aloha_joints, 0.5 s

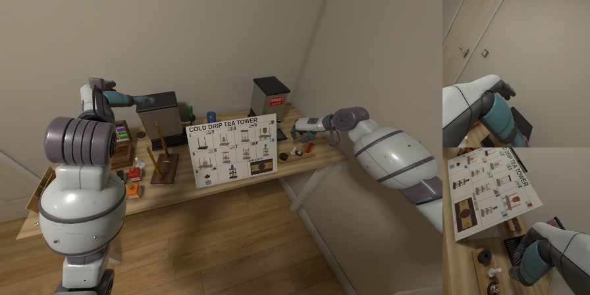R joints 36 55 -15 97 65 -57 -38, 723 -455 150, 27 -18 -95, 70 71 6, 9, tips 22 37 153, 24 79 155, 8 55 93. L joints 34 18 -8 144 -10 -86 95, 641 219 469, 85 -40 -34, -46 -88 -11, 119, tips 21 13 152, 30 -130 154, 6 -130 154. Torso joints 524. Base. Camera 162 -8 719, 68 -7 -73, -10 -100 0
[0.602, 0.306, -0.141, 2.506, -0.173, -1.501, 1.662, 1.00, 0.021, 0.013, 0.152, 0.030, -0.130, 0.154, 0.006, -0.130, 0.154, 0.624, 0.952, -0.268, 1.695, 1.139, -0.993, -0.666, 0.08, 0.022, 0.037, 0.153, 0.024, 0.079, 0.155, 0.008, 0.055, 0.093, 0.524, 0.000, 0.000, 0.000]

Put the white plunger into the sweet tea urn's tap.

[0.601, 0.306, -0.140, 2.507, -0.173, -1.501, 1.662, 1.00, 0.021, 0.013, 0.152, 0.030, -0.130, 0.154, 0.006, -0.130, 0.154, 0.606, 0.937, -0.275, 1.673, 1.125, -0.959, -0.682, 0.08, 0.022, 0.037, 0.153, 0.024, 0.079, 0.155, 0.009, 0.054, 0.093, 0.524, 0.000, 0.000, 0.000]
